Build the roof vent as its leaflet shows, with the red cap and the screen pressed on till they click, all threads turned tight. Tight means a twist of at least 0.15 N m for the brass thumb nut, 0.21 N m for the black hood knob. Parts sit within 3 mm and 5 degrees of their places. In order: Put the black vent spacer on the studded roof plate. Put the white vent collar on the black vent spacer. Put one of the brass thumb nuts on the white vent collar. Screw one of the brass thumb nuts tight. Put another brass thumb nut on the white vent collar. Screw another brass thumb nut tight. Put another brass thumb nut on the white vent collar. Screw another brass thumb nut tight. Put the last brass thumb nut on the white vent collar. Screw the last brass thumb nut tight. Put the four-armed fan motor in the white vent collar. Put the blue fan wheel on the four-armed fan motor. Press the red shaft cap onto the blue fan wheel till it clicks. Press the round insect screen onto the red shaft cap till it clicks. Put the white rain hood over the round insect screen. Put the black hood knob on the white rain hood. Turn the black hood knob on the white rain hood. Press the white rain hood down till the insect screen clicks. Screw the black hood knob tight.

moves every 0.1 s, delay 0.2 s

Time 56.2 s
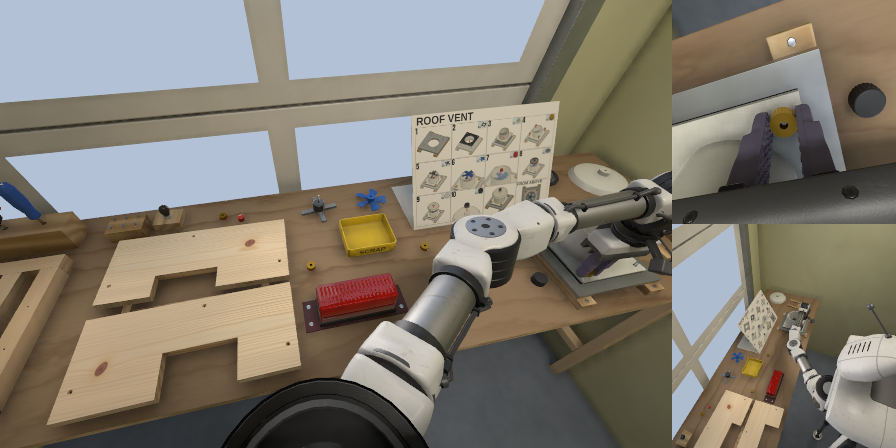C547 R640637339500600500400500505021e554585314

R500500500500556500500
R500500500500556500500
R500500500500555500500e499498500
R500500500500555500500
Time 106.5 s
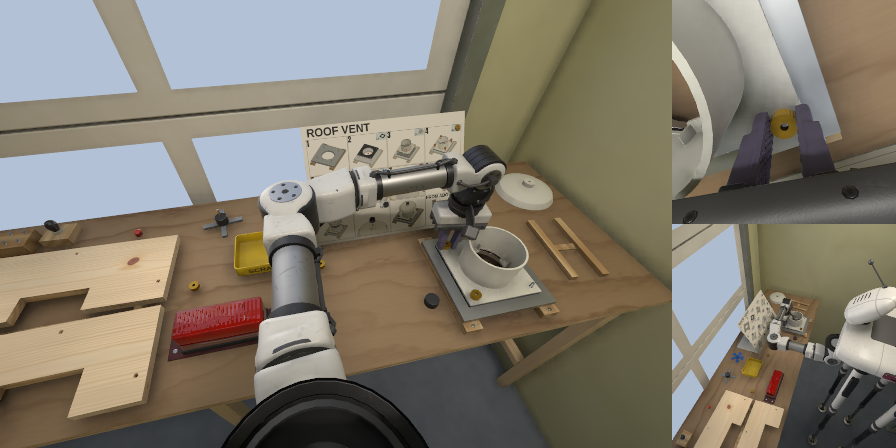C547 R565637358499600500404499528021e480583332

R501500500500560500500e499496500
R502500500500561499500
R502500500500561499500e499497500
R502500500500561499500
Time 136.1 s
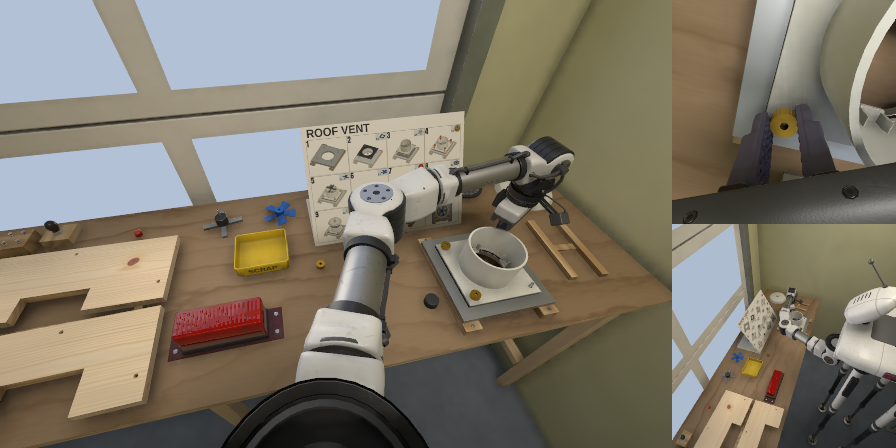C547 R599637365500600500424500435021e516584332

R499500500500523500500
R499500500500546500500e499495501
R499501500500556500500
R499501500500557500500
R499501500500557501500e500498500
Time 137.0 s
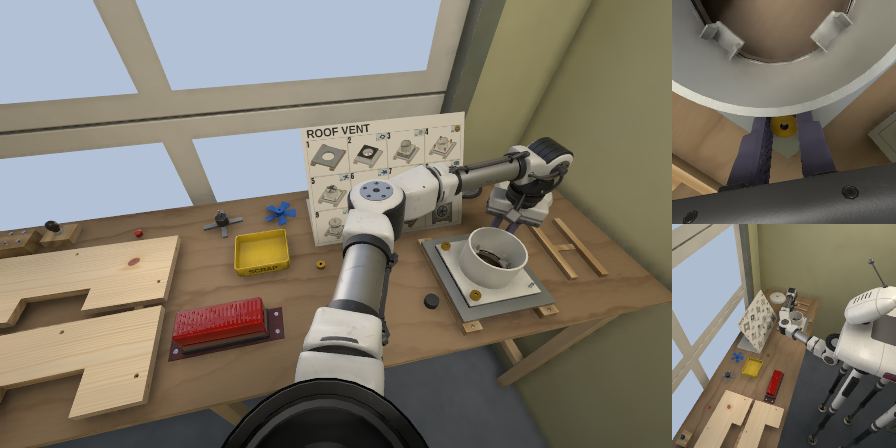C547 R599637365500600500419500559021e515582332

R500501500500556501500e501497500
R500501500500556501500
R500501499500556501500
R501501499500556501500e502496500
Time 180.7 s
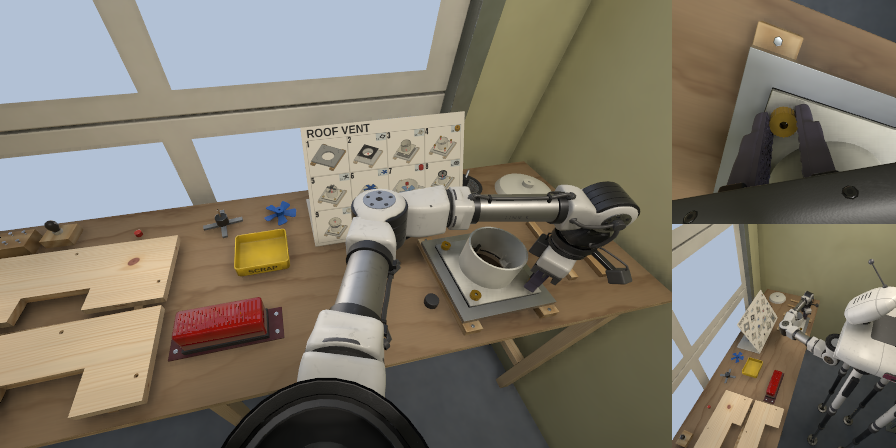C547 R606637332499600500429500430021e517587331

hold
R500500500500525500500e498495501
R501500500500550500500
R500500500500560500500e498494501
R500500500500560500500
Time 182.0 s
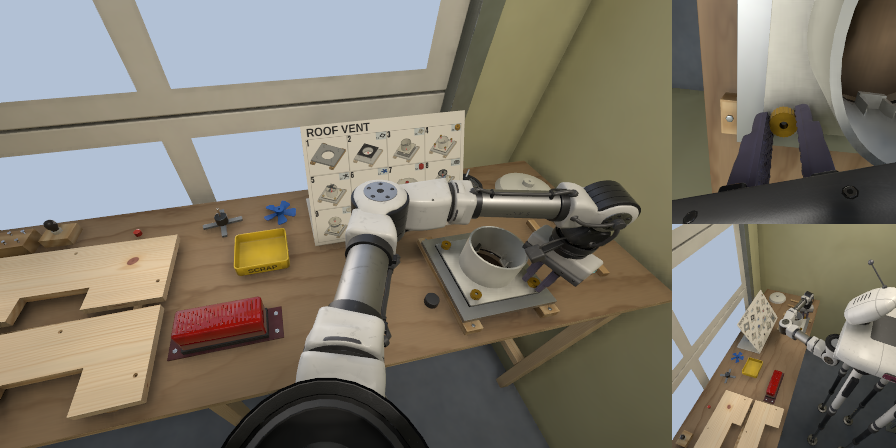C547 R607638332500600500467500594021e516584331

R499500501500561500500
R499500501501558500500e500498500
R500500501501544500500
R500500501500529500500
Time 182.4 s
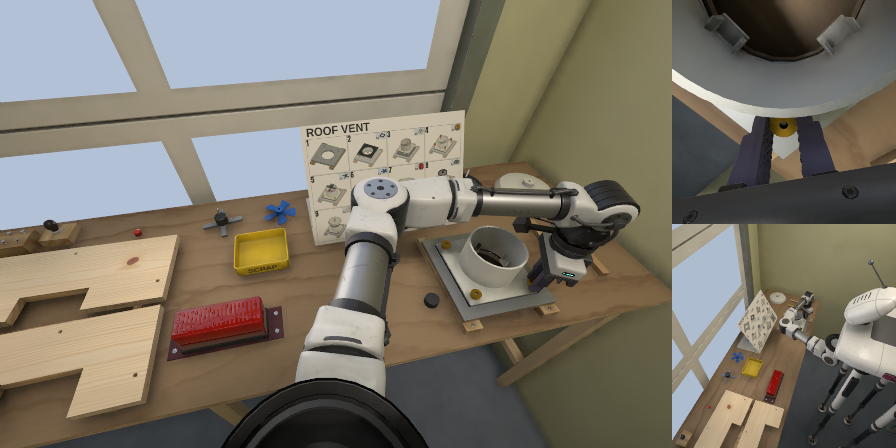C547 R606637332500600500552500585021e516582332

R500500502500522499500e498496501
R499500502500520499500
R499500502501520500500
R500500502501522500500
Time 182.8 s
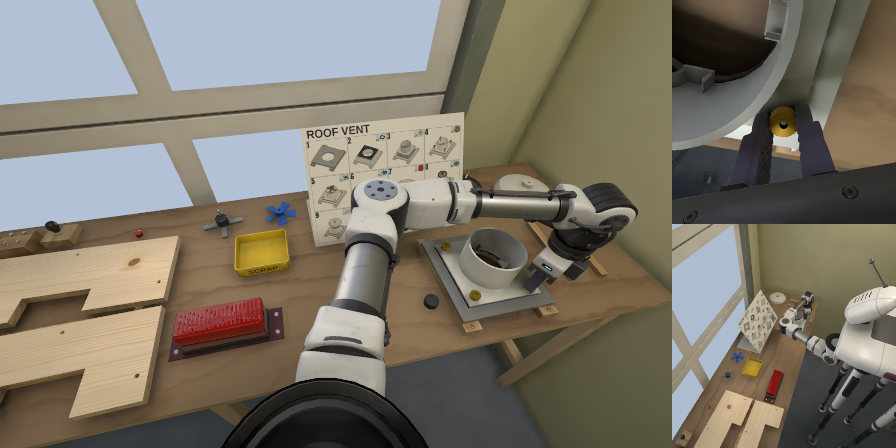C547 R607637332501600499584500554021e516580332

R500500502501536500500
R500500502501551500500e499497500
R500500502501559500500
R500500502501561499500e500498500
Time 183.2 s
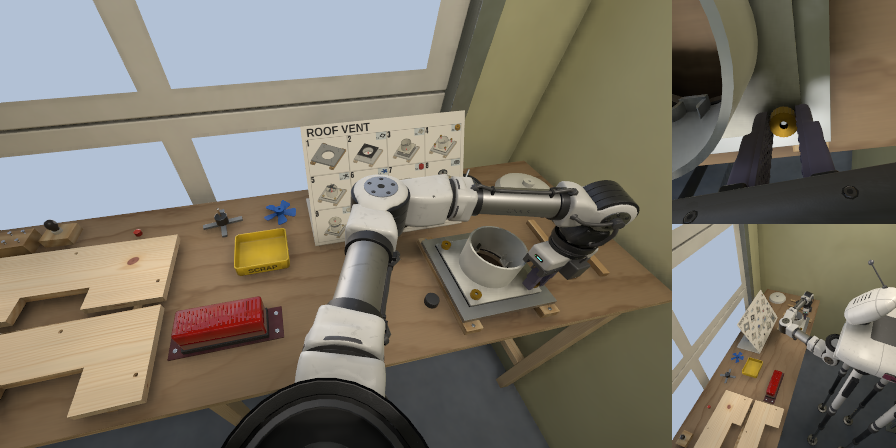C547 R607637332500600499599500512021e516580332

R500500502501561499500
R500500502501560499509e499496501
R500500502500560499500
R500500502500553500510e500498500
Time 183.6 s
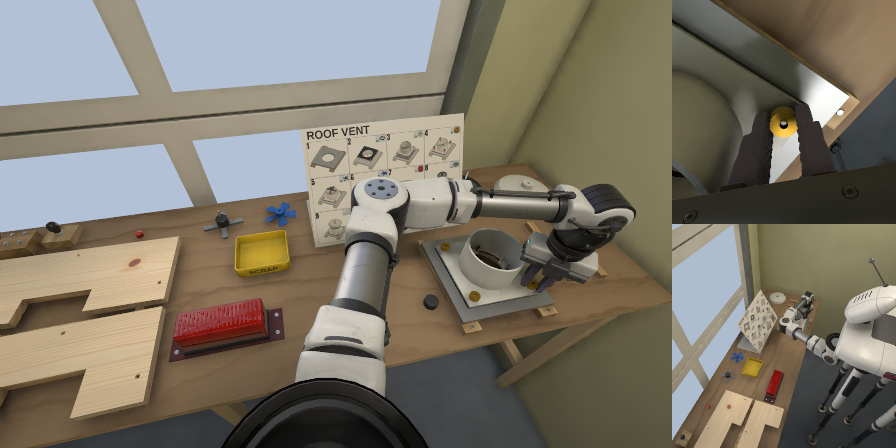C547 R606639332500600499572500431021e516581332

R501500501500512500500
R501501500500467499500e501501500
R500501499500444499500
R500499500500439500500e500501500
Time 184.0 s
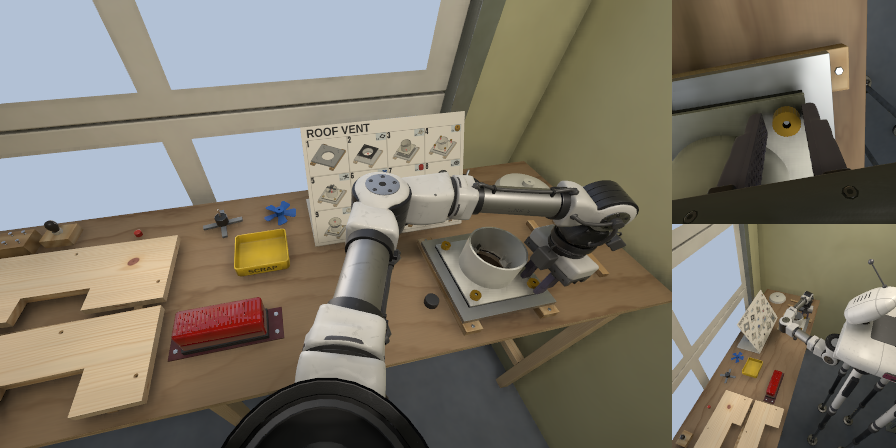C547 R606638332500600500539500408031e516580332

R500500500500439500500
R500500500500439500500e501500500
R500500500500439500500
R500500500500439500500e500500500
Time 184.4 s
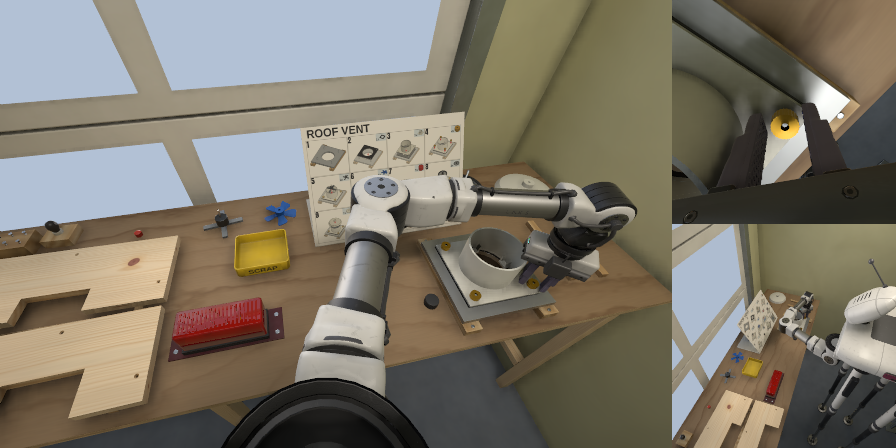C547 R606638332501600500596499471031e516581332

R500500500499439500500
R500500500499439500500e499502500
R500500500500439500500
R500500500500439500500e501500500
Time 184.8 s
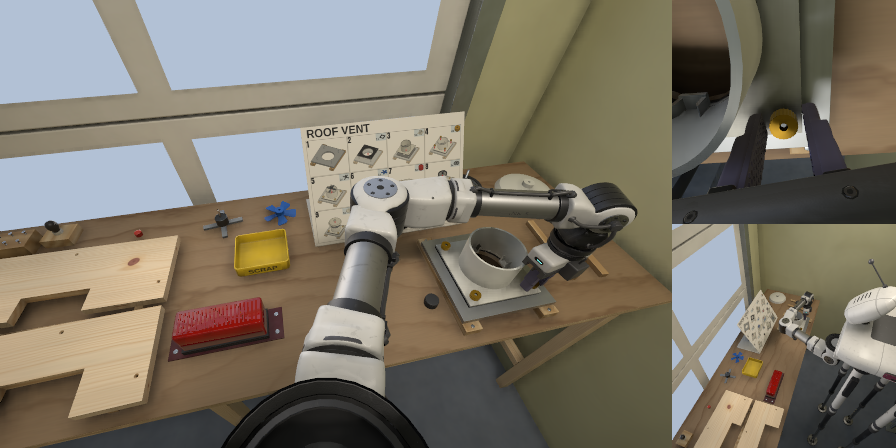C547 R606638332501600500583499556031e516582332

R500500500500439500500
R500500500500440500500e499501500
R500500500499440500500
R500500500499439500500e500502500
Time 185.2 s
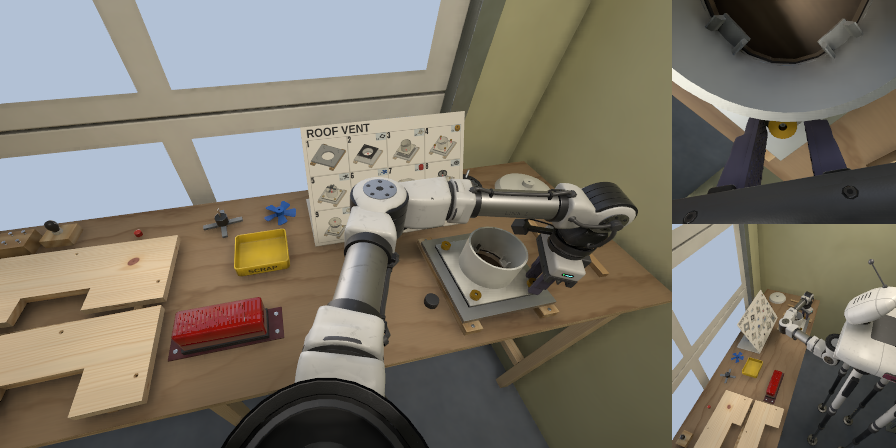C547 R606638332501600501508499600031e516582332

R500500500500439500500
R500500500500439500500
R500500500500439500500e501504499
R500500500500439500500
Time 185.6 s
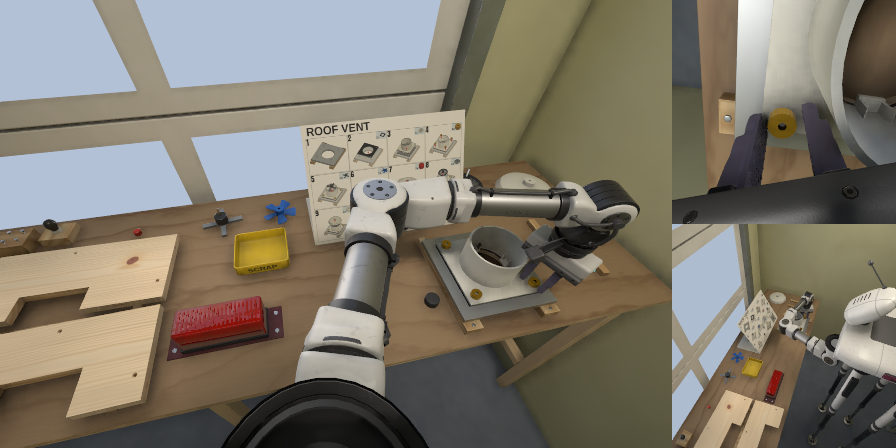C547 R606636332500600501428500569031e516583332

R500500500500439500500e502504499
R500501499499439500484e499503500
R500500500499439500500
R500500500500443500500
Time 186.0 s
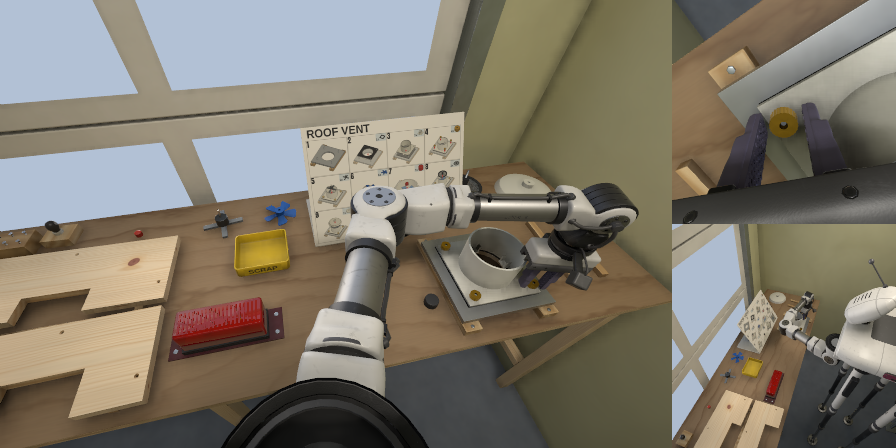C547 R606638332500600501401500487031e517586331

R500499500500464500500
hold
hold
R501500500500500500492
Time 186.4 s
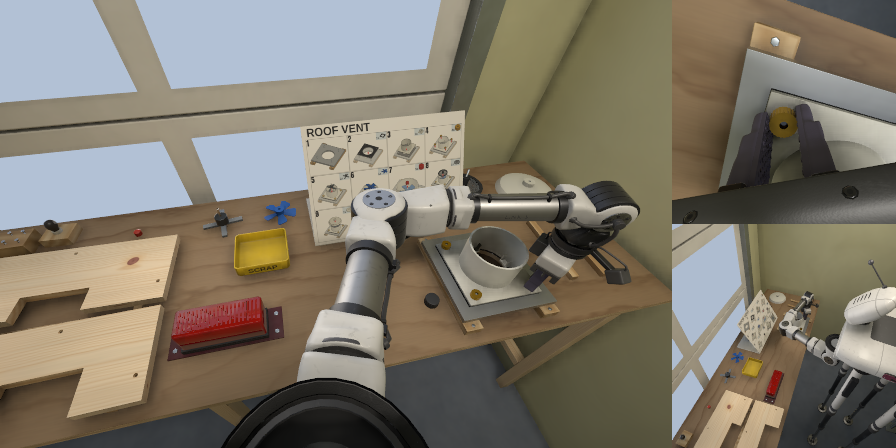C547 R606637332499600500429500430021e517587331

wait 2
R501500500500525500500e499495500
R501500500500549499500
R501500500500560499500e500494501
R500500500500561500500
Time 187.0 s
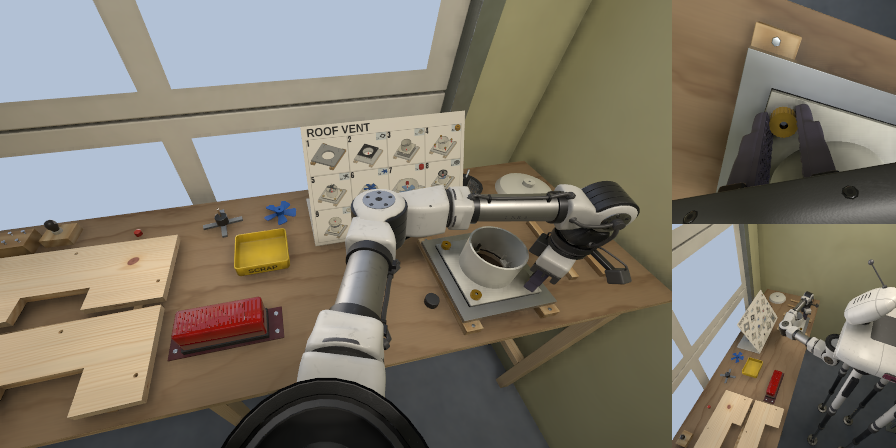C547 R606638332500600500415500448021e517587331

R500500500501561500500e499494501
R500500500501561500500
R500500500500561500500e498493501
R500500500500561500500
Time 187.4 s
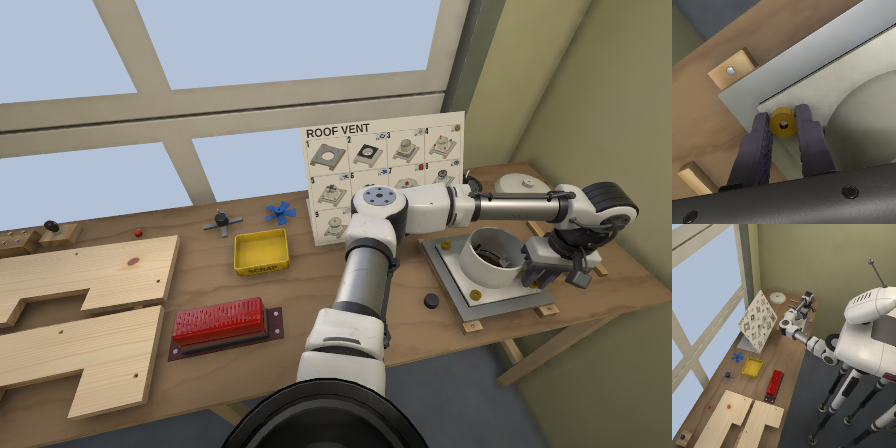C547 R606638332500600501410500543021e517585332

R500500500500561500500
R499500500500561500500e500498500
R499500500500561500500
R499500501500561500500e498494501
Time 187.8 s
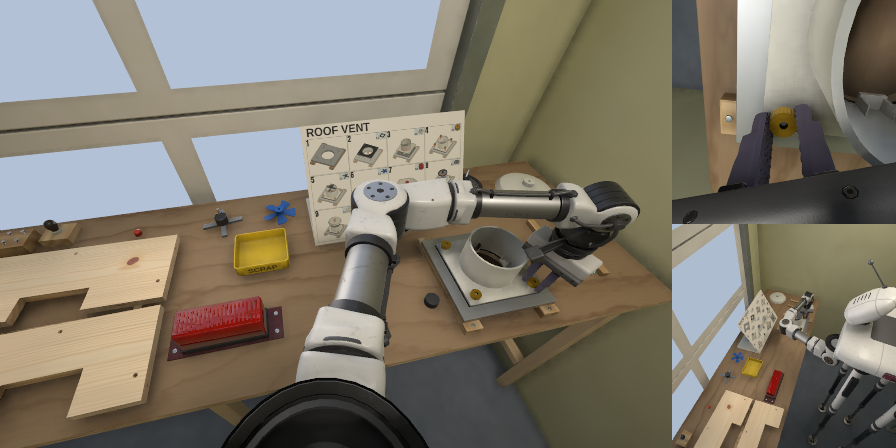C547 R607637332500600500466500594021e516583332

R499500501500561500500
R499500501500560500500e500498500
R499500501501560500500
R499500501501561500500e500496500
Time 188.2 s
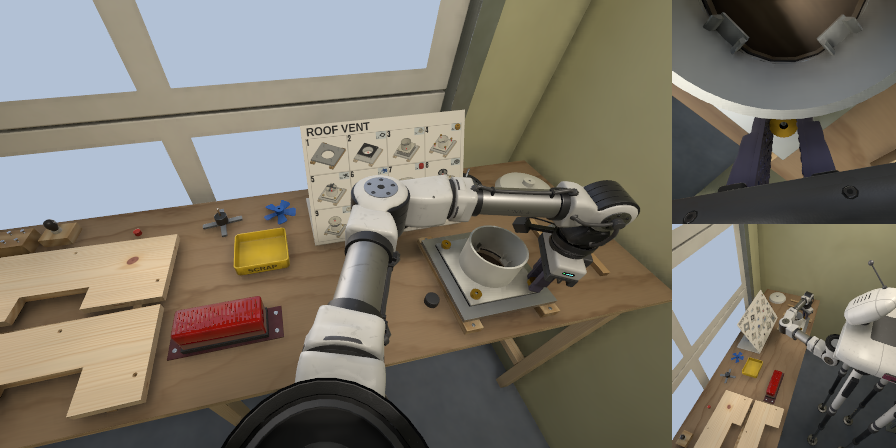C547 R607637332500600500552500585021e516581332

R499500502501561500500
R500500502500561500500e499496501
R500500502500561500500
R500500502501560499500e499497500
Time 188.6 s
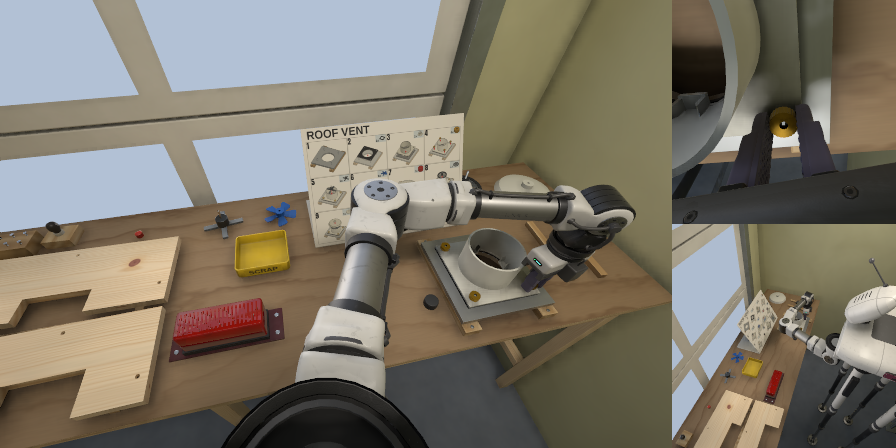C547 R606639332500600500599500513021e516582332

R500500502501560499500
R500500502501561499508e499496501
R500500502500561499500
R501500502500553500510e499498500
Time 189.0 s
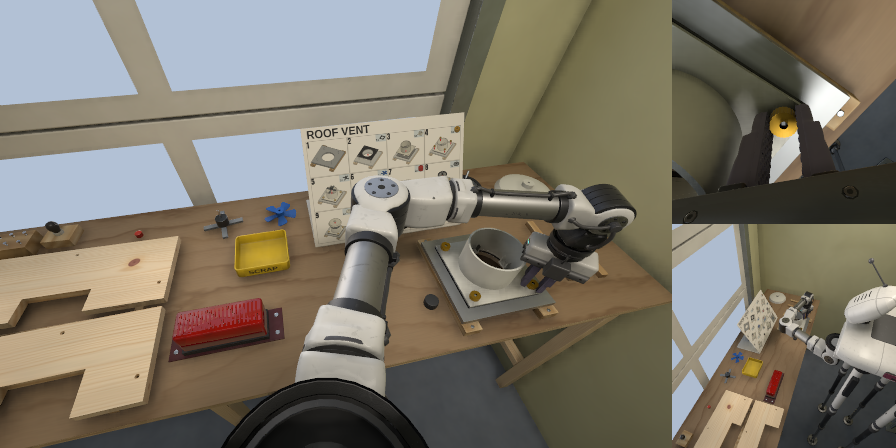C547 R606639332500600500573500432021e516581332

R501500501500511500500
R500500499500467500500
R500501500500444500500e499502500
R500500501500439500500
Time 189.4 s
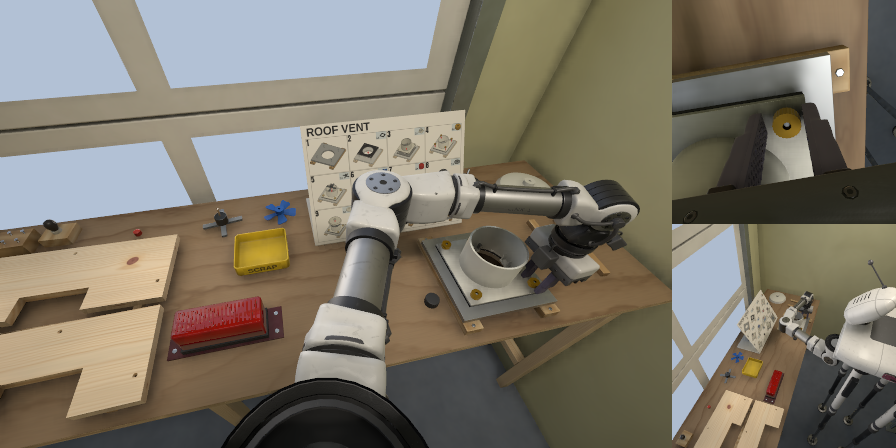C547 R606637332500600500539500408031e516580332

R500500500500439500500e500501500
R500500499500439500500
R500500500500439500500e500501500
R500500500500439500500
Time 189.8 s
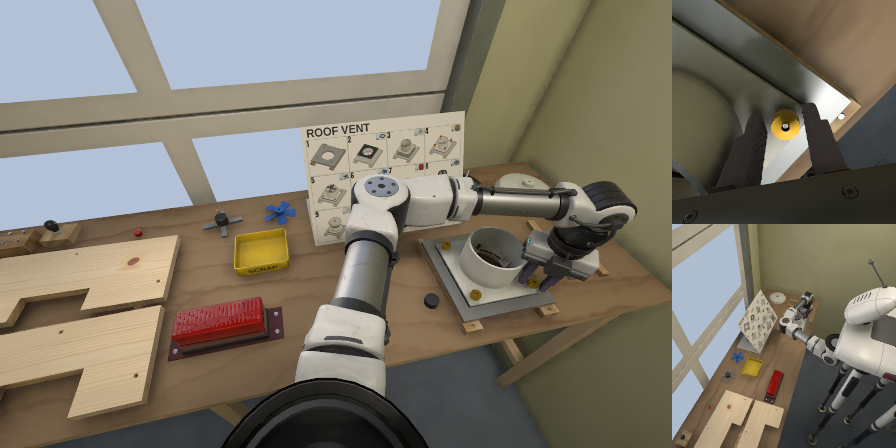C547 R606638332500600500596500471031e516581332

R500500500500439500500e500501500
R500500500500439500500
R500500500500439500500e500501500
R500500500500439500500
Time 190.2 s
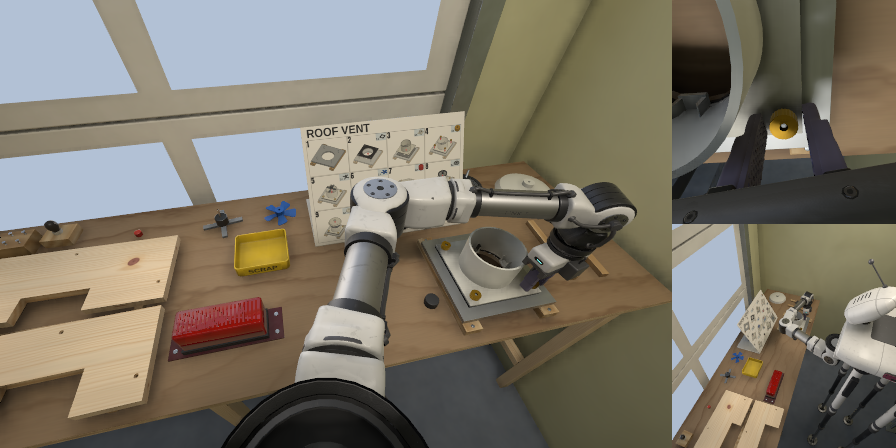C547 R606638332501600500582499557031e516582332

R500500500500440500500e499500500
R500500500499440500500
R500500500499439500500e499501500
R500500500500439500500
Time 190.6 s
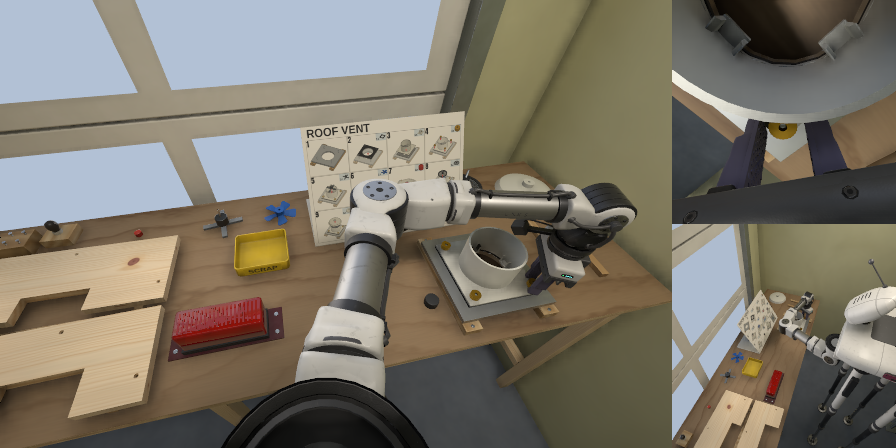C547 R606638332501600501508499600031e516582332

R500500500500439500500
R500500500500439500500e502505499
R500500500500439500500
R500500500500439500500e500501500
